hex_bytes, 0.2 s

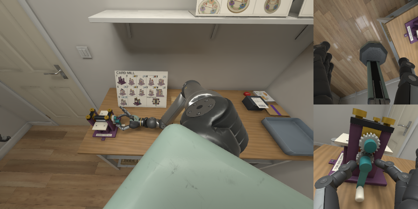R -261 616 397, -99 5 9, 7 -30 95, 34, tips 0 -27 144, 23 94 136, 0 25 146, -23 93 137. L -549 330 85, 0 100 0, 59 0 81, 126, tips 0 76 145, 23 -74 147, 0 -74 147, -23 -74 147. Base. Head -54 48. Camera 702, 0 75 67, 100 0 0

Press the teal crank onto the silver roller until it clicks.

7EB80875C81D861808BAD80080080080081C7EB800800800800800800800800800800800800000800800800800800800800800800800800800800800800800800
